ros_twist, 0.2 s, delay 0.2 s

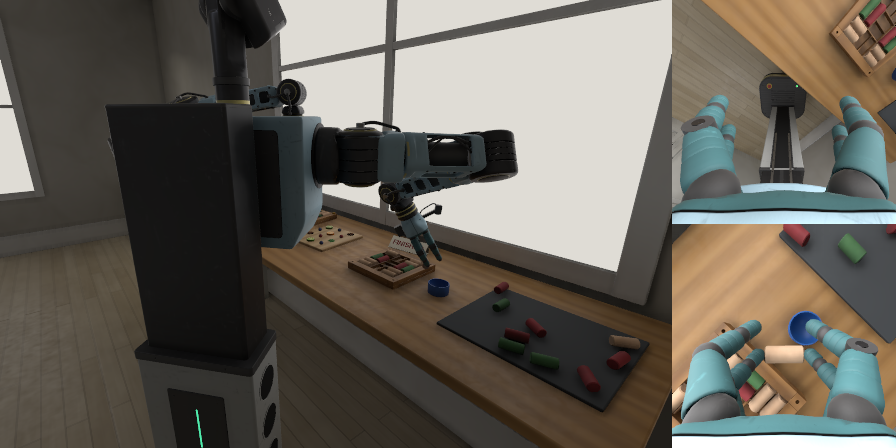R 399 -399 899, 4 -50 -86, -100 -10 1, 45, tips 19 -31 131, 19 30 131, -19 31 131, -19 -31 131. L 370 -8 1122, 0 0 -100, 0 -100 0, 112, tips 19 66 131, 19 -66 131, -19 -66 131, -19 66 131. Base. Camera -580 -334 1283, 93 20 -29, 21 -98 0

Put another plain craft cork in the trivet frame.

right_twist: {linear: {x: 0.144, y: 0.107, z: -0.001}, angular: {x: 0.02, y: 0.00, z: 0.68}}
right_gripper: {position: 0.045}
right_thumb: {thumb_x: 0.000, thumb_y: 0.000, thumb_z: 0.000}
right_index: {index_x: 0.000, index_y: 0.000, index_z: 0.000}
right_middle: {middle_x: 0.000, middle_y: 0.000, middle_z: 0.000}
right_ring: {ring_x: 0.000, ring_y: 0.000, ring_z: 0.000}
left_twist: {linear: {x: 0.000, y: 0.000, z: 0.000}, angular: {x: 0.00, y: 0.00, z: 0.00}}
left_gripper: {position: 0.112}
left_thumb: {thumb_x: 0.000, thumb_y: 0.000, thumb_z: 0.000}
left_index: {index_x: 0.000, index_y: 0.000, index_z: 0.000}
left_middle: {middle_x: 0.000, middle_y: 0.000, middle_z: 0.000}
left_ring: {ring_x: 0.000, ring_y: 0.000, ring_z: 0.000}
cmd_vel: {linear: {x: 0.000, y: 0.000}, angular: {z: 0.00}}
